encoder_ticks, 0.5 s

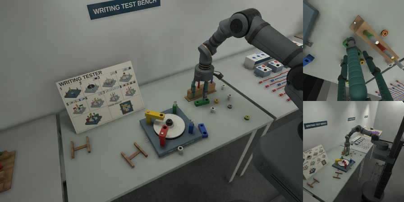R joints 26 -31 65 79 -11 41 -87, 639 -26 63, 0 0 -100, 99 -14 0, 64. Torso joints 862. Base. Camera -19 559 786, 70 -28 -66, -43 -90 -7
2342,1691,2792,2949,1928,2516,1057,64,862,0,0,2048

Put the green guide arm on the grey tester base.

2336,1698,2846,2928,1938,2478,1077,64,862,0,0,2048
